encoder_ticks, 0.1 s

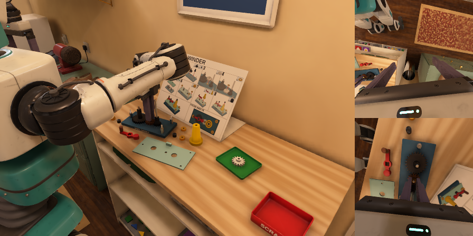R joints 96 19 -111 77 -80 73 -33, 528 -96 892, 0 0 -100, 100 -2 0, 15. L joints -12 118 30 110 121 -94 32, 363 369 1133, 0 0 -100, 0 100 0, 128. Torso joints 387. Base. Camera -193 -625 1454, 74 40 -54, 46 -89 -3
3138,2261,789,2920,1138,2880,1670,15,1910,3390,2388,3300,3426,974,2408,128,387,0,0,2048

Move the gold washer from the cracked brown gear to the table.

3142,2262,792,2922,1141,2885,1671,13,1910,3389,2388,3300,3426,974,2408,128,387,0,0,2048
